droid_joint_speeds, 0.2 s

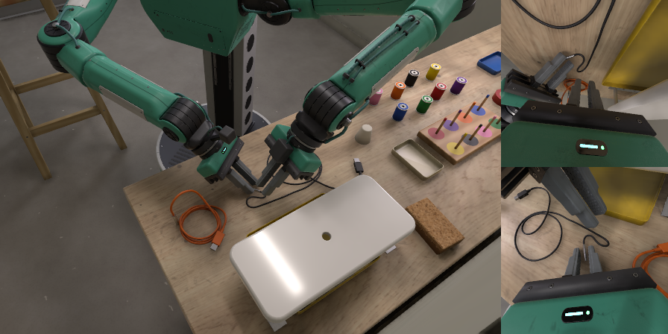R joints 84 -14 -91 67 -83 42 -16, 527 379 16, -3 73 -68, 100 3 -1, 15. L joints -14 109 4 114 113 -39 164, 550 423 67, 46 -34 -82, 59 81 -1, 14. Torso joints 479. Camera 956 550 664, -58 -23 -78, -41 91 3

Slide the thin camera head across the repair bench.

[0.00, 0.01, 0.00, 0.01, 0.00, 0.00, 0.01, 0.96, 0.00, 0.00, 0.00, 0.01, 0.00, 0.00, 0.01, 0.87, 0.000]
